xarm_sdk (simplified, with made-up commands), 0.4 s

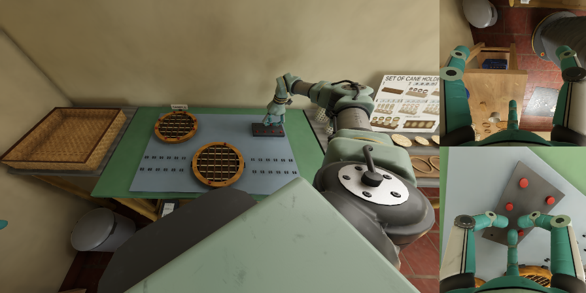R 467 -595 59, -1 1 -100, -85 53 1, 18, tips 0 -17 132, 15 9 132, -15 8 133. L 359 401 317, 0 0 -100, 0 -100 0, 142, tips 0 82 147, 71 -41 147, -71 -41 147. Base. Head -30 53. Camera 89 -38 644, 52 -31 -80, -51 -86 0
right.set_servo_cartesian([466.5, -594.9, 58.5, 179.4, 0.4, -121.9])
right.set_gripper_position(109)
right.move_thumb(0.0, -17.0, 132.5)
right.move_index(14.7, 8.7, 132.3)
right.move_middle(-15.0, 8.2, 132.6)
left.set_servo_cartesian([358.7, 400.6, 317.0, 180.0, 0.1, 0.0])
left.set_gripper_position(850)
left.move_thumb(0.0, 82.0, 146.6)
left.move_index(71.1, -41.1, 146.5)
left.move_middle(-71.1, -41.1, 146.5)
base.move(0.0, 0.0, 0.0)
head.move(-30.4, 52.6)

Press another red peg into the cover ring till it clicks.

right.set_servo_cartesian([472.2, -617.4, 29.4, 179.8, 0.0, -121.8])
right.set_gripper_position(110)
right.move_thumb(0.0, -17.1, 132.5)
right.move_index(14.9, 8.9, 132.4)
right.move_middle(-15.0, 9.2, 132.6)
left.set_servo_cartesian([358.6, 400.7, 316.9, 180.0, 0.0, 0.0])
base.move(0.1, 0.0, 0.0)
